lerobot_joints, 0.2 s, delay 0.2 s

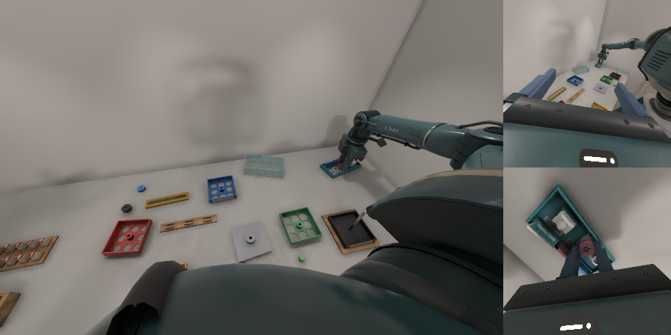R joints 58 75 -75 65 -90 71 103, 413 -598 31, 1 0 -100, -91 42 -1, 28. L joints -9 42 47 115 -46 90 -53, 317 331 331, 32 -95 -7, -95 -32 -7, 110. Torso joints 383. Base. Head -25 45. Camera 103 -34 534, 64 -30 -71, -42 -91 0
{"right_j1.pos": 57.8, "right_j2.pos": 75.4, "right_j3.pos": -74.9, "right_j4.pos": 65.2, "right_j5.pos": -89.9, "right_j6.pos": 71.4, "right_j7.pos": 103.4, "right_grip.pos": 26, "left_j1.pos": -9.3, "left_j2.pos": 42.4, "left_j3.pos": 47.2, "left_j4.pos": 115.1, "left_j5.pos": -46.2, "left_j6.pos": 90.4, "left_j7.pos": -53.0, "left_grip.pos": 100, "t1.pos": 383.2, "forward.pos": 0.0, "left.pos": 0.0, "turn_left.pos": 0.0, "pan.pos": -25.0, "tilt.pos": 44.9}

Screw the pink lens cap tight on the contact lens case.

{"right_j1.pos": 57.1, "right_j2.pos": 75.0, "right_j3.pos": -74.4, "right_j4.pos": 64.4, "right_j5.pos": -89.8, "right_j6.pos": 71.5, "right_j7.pos": 126.3, "right_grip.pos": 19, "left_j1.pos": -9.2, "left_j2.pos": 42.5, "left_j3.pos": 47.2, "left_j4.pos": 115.2, "left_j5.pos": -46.2, "left_j6.pos": 90.3, "left_j7.pos": -52.9, "left_grip.pos": 100, "t1.pos": 382.9, "forward.pos": 0.0, "left.pos": 0.0, "turn_left.pos": 0.0, "pan.pos": -25.0, "tilt.pos": 44.9}
